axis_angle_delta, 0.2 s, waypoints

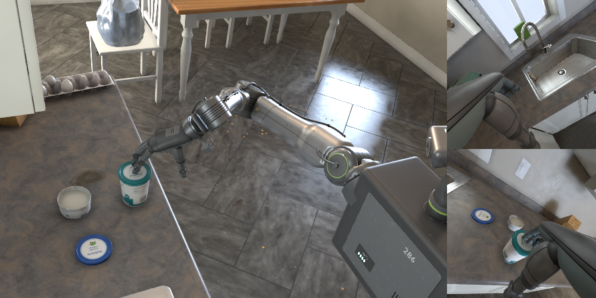R 536 -503 125, 7 -4 -100, 94 -34 8, 114, tips 18 -10 148, 25 127 147, 5 124 150, -15 122 145, -33 120 124. L 440 407 328, 0 0 -100, -100 0 0, 114, tips 18 13 147, 25 -124 148, 5 -124 149, -15 -125 145, -33 -123 122. Camera 869 429 1073, -37 -66 -65, -91 39 12

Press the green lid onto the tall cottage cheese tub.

right position: 0.1 0.0 1.3; rotation: 0.47 0.88 0.07 3.8; gripper: 10.8; thumb: 0.0 0.0 0.0; index: 0.0 -0.5 0.3; middle: 0.2 -1.4 0.3; ring: 0.0 0.0 0.0; little: 0.0 0.1 -0.1
left position: 0.3 -0.2 0.0; rotation: 0.93 -0.06 -0.36 0.1
